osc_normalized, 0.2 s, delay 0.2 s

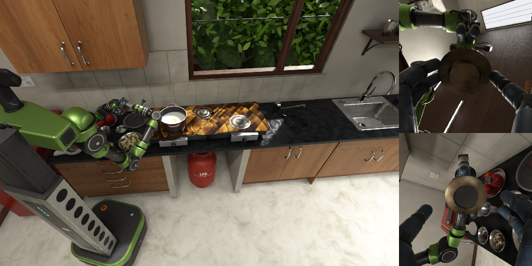R 569 -120 1092, 32 91 -26, 39 -38 -84, 96, tips 0 -57 145, 12 56 147, -12 56 147. L 588 -72 1077, -32 -91 26, 86 -17 48, 68, tips 0 42 144, 12 -42 146, -12 -43 146. Base. Camera -427 -882 1982, 68 17 -71, 23 -97 -1

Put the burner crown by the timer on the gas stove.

[0.016, 0.038, -0.013, 0.000, 0.000, 0.000, -0.54, 0.000, 0.000, 0.000, 0.000, 0.000, 0.000, 0.000, 0.000, 0.000, 0.000, 0.000, 0.000, 0.000, 0.000, 0.000, 0.16, 0.000, 0.000, 0.000, 0.000, 0.000, 0.000, 0.000, 0.000, 0.000, 0.000, 0.000, 0.000]
